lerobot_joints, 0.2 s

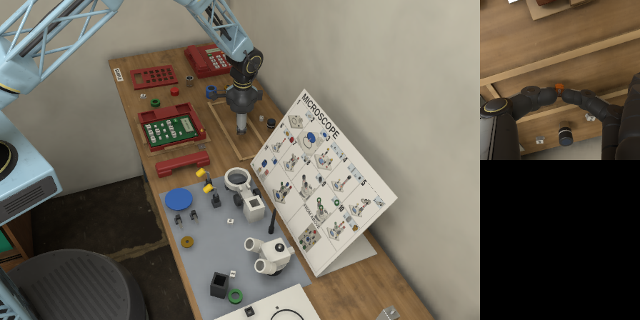R joints 18 50 10 95 -8 34 -53, 770 -120 38, 5 5 -100, 67 74 7, 5, tips 0 -16 158, 30 115 165, 0 12 160, -30 113 166. Torso joints 493. Base. Camera 21 -802 933, 51 46 -72, 70 -71 5
{"j1.pos": 18.1, "j2.pos": 50.0, "j3.pos": 10.3, "j4.pos": 95.0, "j5.pos": -8.5, "j6.pos": 33.7, "j7.pos": -52.6, "grip.pos": 4, "thumb_x.pos": 0.0, "thumb_y.pos": -16.3, "thumb_z.pos": 158.3, "index_x.pos": 30.3, "index_y.pos": 114.8, "index_z.pos": 165.4, "middle_x.pos": 0.0, "middle_y.pos": 12.5, "middle_z.pos": 160.4, "ring_x.pos": -30.3, "ring_y.pos": 113.2, "ring_z.pos": 165.8, "t1.pos": 492.9, "forward.pos": 0.0, "left.pos": 0.0, "turn_left.pos": 0.0}

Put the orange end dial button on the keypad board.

{"j1.pos": 21.6, "j2.pos": 47.2, "j3.pos": 15.7, "j4.pos": 99.6, "j5.pos": -13.2, "j6.pos": 33.9, "j7.pos": -65.3, "grip.pos": 0, "thumb_x.pos": 0.0, "thumb_y.pos": -14.0, "thumb_z.pos": 157.1, "index_x.pos": 30.3, "index_y.pos": 117.1, "index_z.pos": 163.2, "middle_x.pos": 0.0, "middle_y.pos": 9.0, "middle_z.pos": 158.8, "ring_x.pos": -30.3, "ring_y.pos": 111.3, "ring_z.pos": 167.1, "t1.pos": 492.8, "forward.pos": 0.0, "left.pos": 0.0, "turn_left.pos": 0.0}
